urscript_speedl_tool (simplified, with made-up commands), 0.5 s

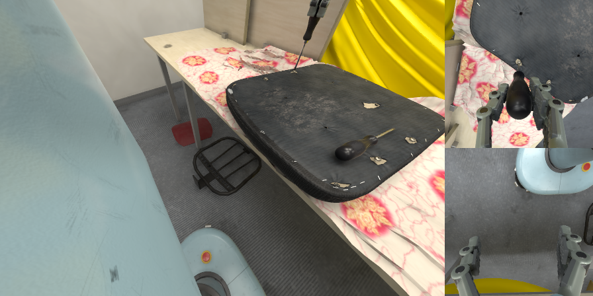R 252 360 -198, 0 100 0, -55 0 83, 104. L 282 90 585, 2 100 3, -56 3 -83, 32. Camera 1078, 0 78 62, 100 0 0

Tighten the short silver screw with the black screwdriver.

right: speedl(in_tool([0.000, 0.000, 0.000, 0.00, 0.00, 0.00]), a=5)
right: rq_move(0)
left: speedl(in_tool([0.004, 0.002, 0.002, 0.00, 0.00, 0.00]), a=5)
left: rq_move(198)
